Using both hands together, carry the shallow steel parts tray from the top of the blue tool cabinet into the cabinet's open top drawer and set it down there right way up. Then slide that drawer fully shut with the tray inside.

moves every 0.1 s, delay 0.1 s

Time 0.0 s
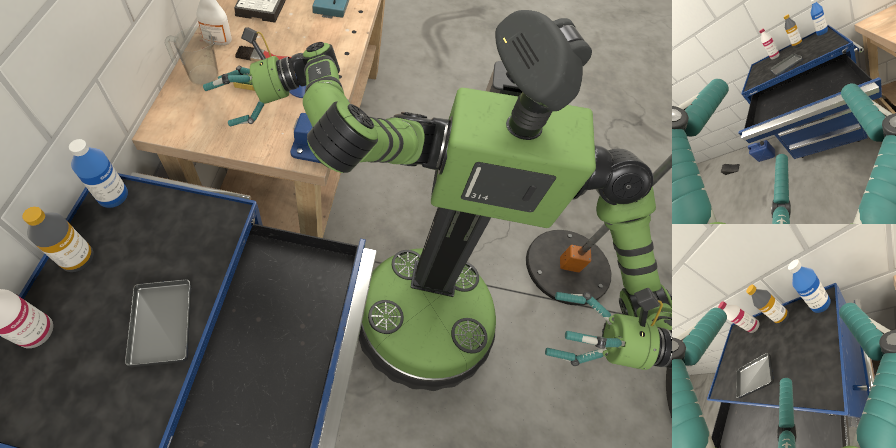C560 R438679431405529488490508599102e502641372 L593696314403507523523497597102e669744343

hold
R498499495504501500500
R496496487511504500500
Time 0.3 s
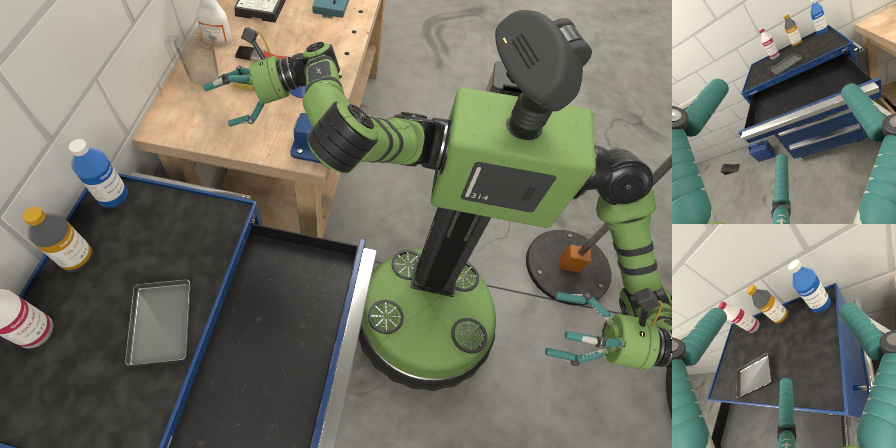C560 R437679431405529489491508599102e502642371 L593696314403507523523497597102e669744343

R492492475522507500500
R490490462531511501500
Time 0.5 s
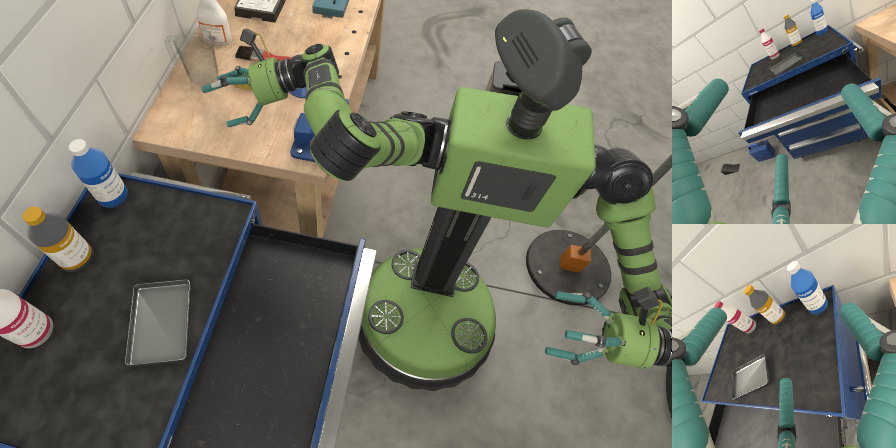C560 R436678429405530494494499600102e505646364 L593695315403507523523497597102e669744343

R489488453538513501500e552588426
R489488448542514501500e559597437
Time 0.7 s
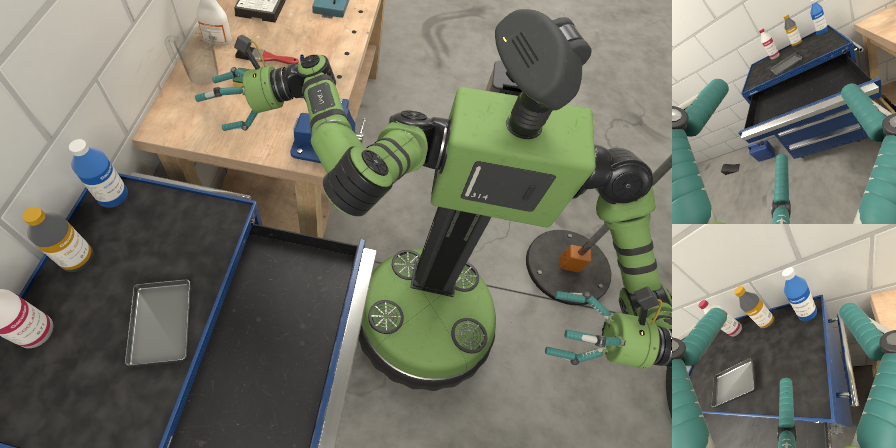C560 R434676421405530507500479598102e512660352 L593696314403507523523497597102e669744343

R488487447544515501500e558595456
R487486448544515501500e552585472
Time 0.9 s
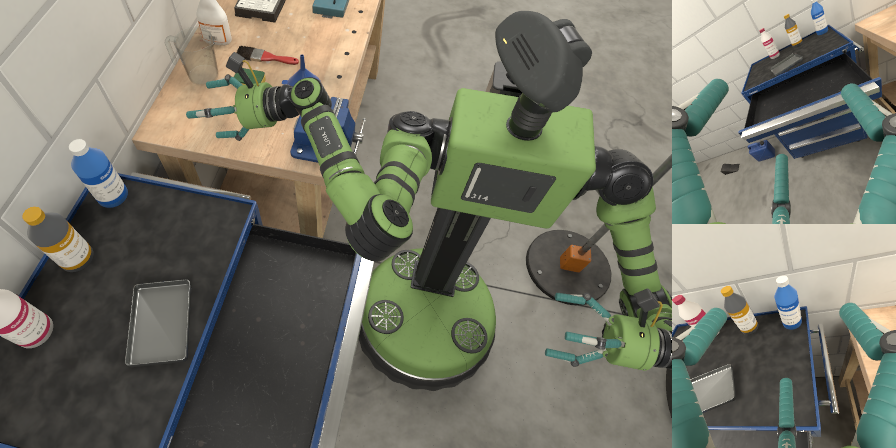C560 R433674413406527521508456589102e522675343 L593696314403507523523496597102e669744343

R487484447545515502500e539580486
R487482446545515502500e523575496
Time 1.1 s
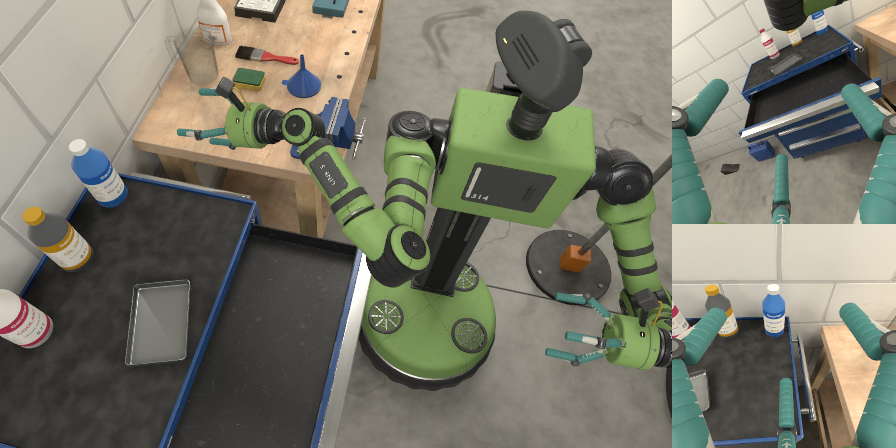C560 R431672405408520535515436575102e529688340 L593696314403507523523497597102e669744342

R487481444546515502500e506574504
R486482443546515502500e489572512
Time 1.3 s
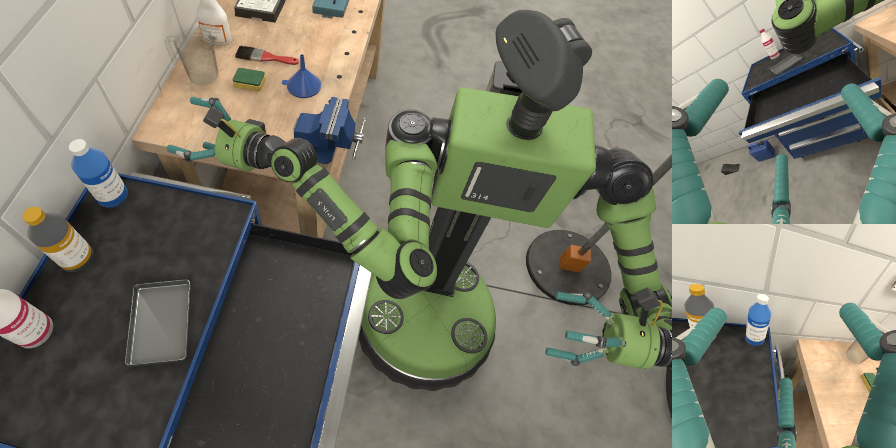C560 R429669396412509546521419555102e531700340 L593696314403507523523497597102e669744343

R486482443546515502500
R487482444545515502500
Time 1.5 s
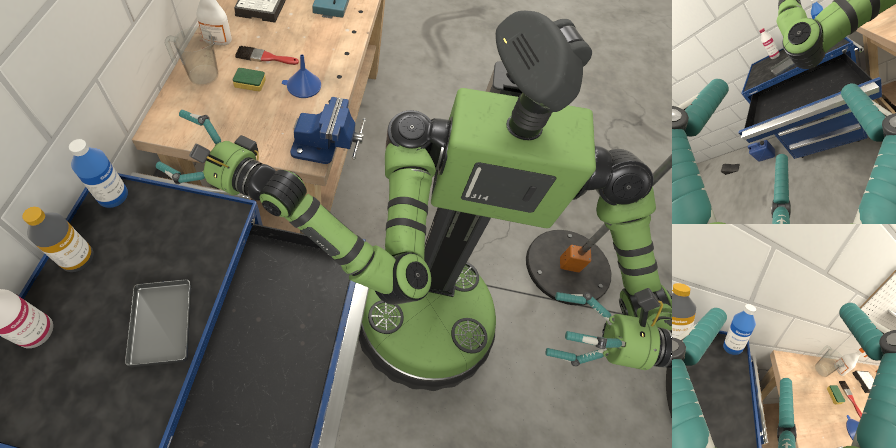C560 R426666386416495554525408531102e528711342 L593696314403507523523497597102e669744343

R488482445545515502500
R488482445545515502500
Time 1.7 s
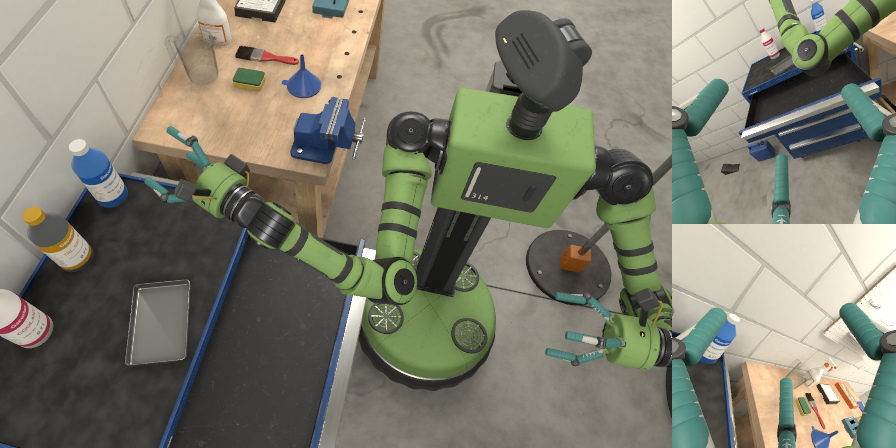C560 R424663377420481557527404505102e523720346 L593696314403507523523497597102e669744343

R488482444545515502500
R487483443545515502500
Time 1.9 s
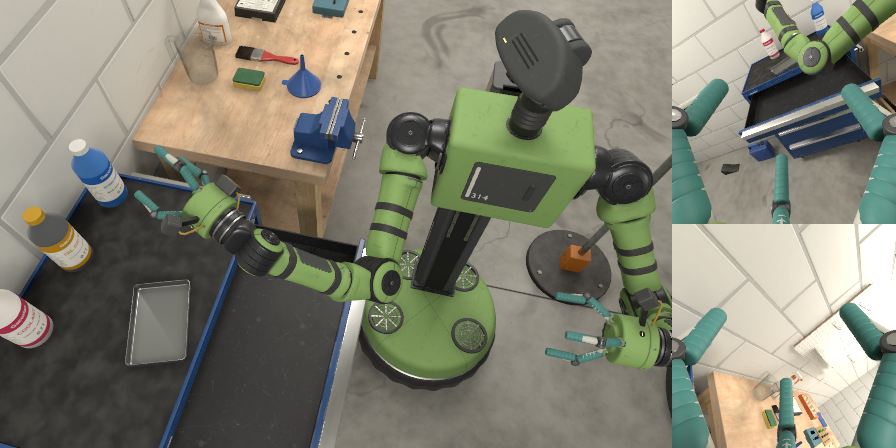C560 R422660368426465557527406478102e517724350 L593696314403507523523497597102e669744343

R487483442545515501500
R487484442545515501500
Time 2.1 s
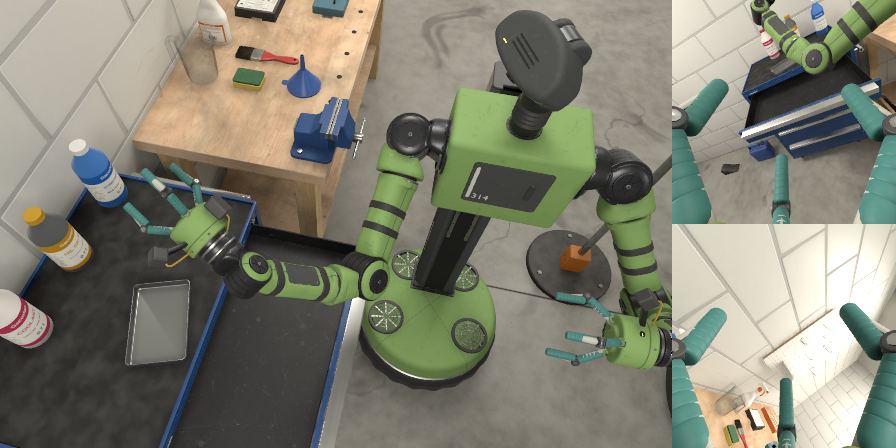C560 R420658359431451553525415453102e511727353 L593696314403507523523497597102e669744343

R488484443544514501500
R488485445542514501500
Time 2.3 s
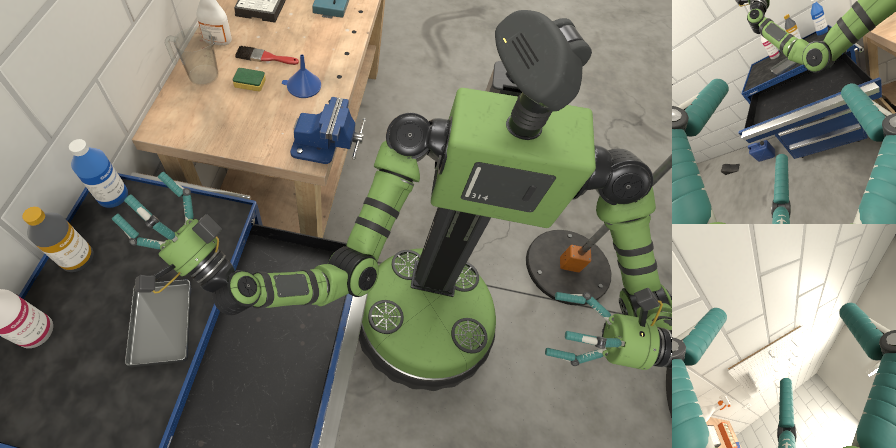C560 R418655350435438545520429432102e506727356 L593696314403507523523497597102e669744343

R489487451537512501500
R491489461530510500500
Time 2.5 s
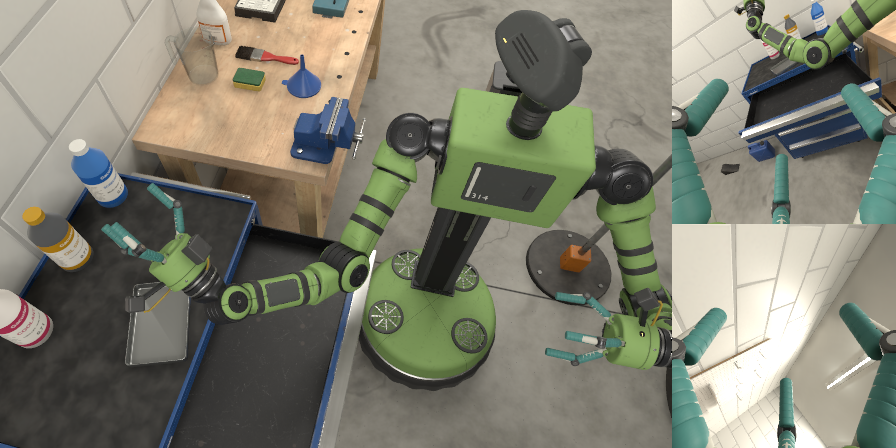C560 R417653343438431537516442420102e504726357 L593696314403507523523497597102e669744343

R494493474521506500500
R497496486
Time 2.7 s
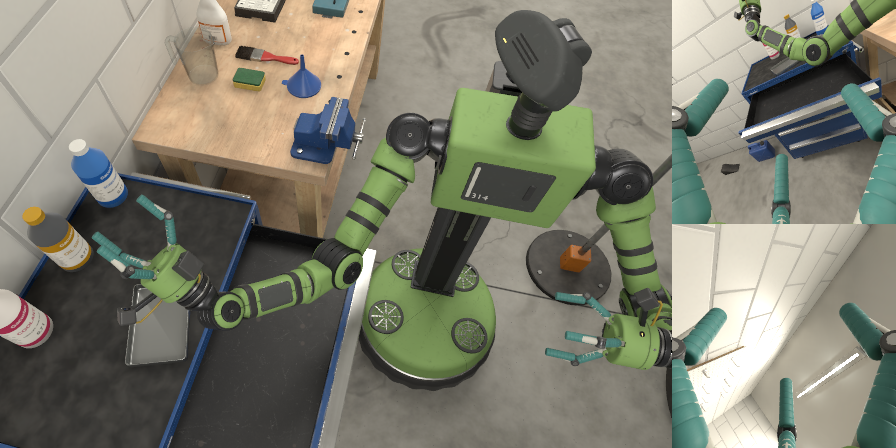C560 R415652336440425527511459410102e500725358 L593696314403507523523497597102e669744343

R499498494505501500500
hold
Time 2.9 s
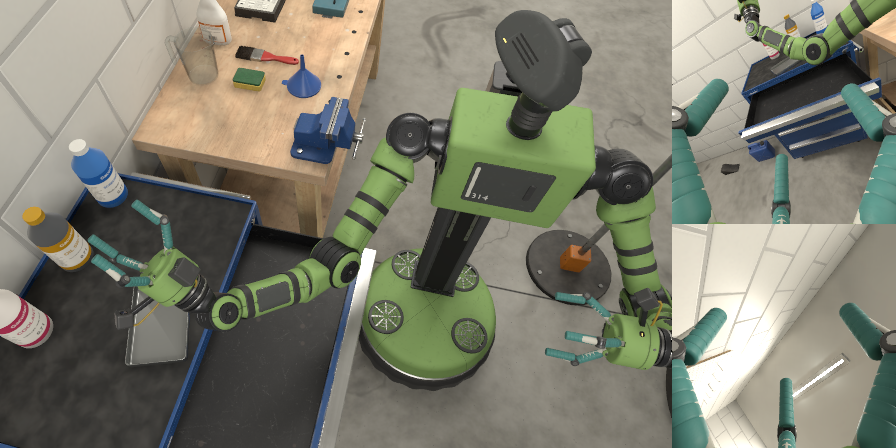C560 R415651334440424525510462408102e499725359 L593696314403507523523497597102e669744343

hold
hold
hold
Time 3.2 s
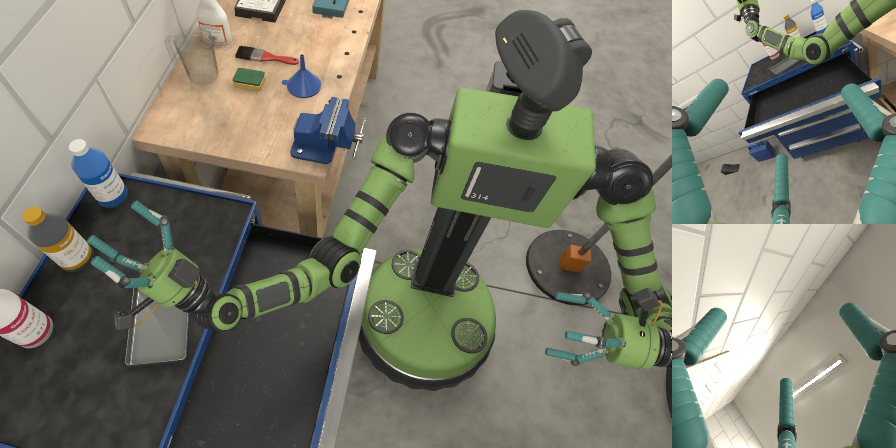C560 R415651334440423525510463408102e499725359 L593696314403507523523497597102e669744343

R499498501501500500500
R498495501503501501500
R497491501506502502500e490501508
